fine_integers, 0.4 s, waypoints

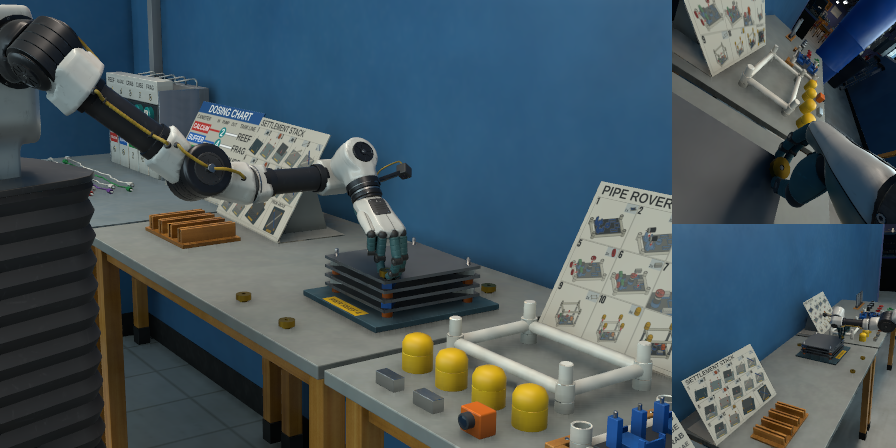R 486 -551 106, 0 -1 -100, -36 -93 1, 23, tips 13 24 124, 24 62 126, 7 62 125, -10 43 56, -22 42 51. Base. Camera -978 -1677 615, 74 63 -22, 65 -76 0
48644,-55061,10614,30823,-5787,4,2302,1320,2387,12354,2372,6160,12550,657,6218,12538,-1046,4254,5609,-2211,4183,5113,0,0,0

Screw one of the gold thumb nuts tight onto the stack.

48719,-54939,10608,30579,-6995,-19,779,2675,5611,11146,2029,4240,11751,526,4390,11657,-1064,4271,5575,-2173,4188,5124,-7,9,3
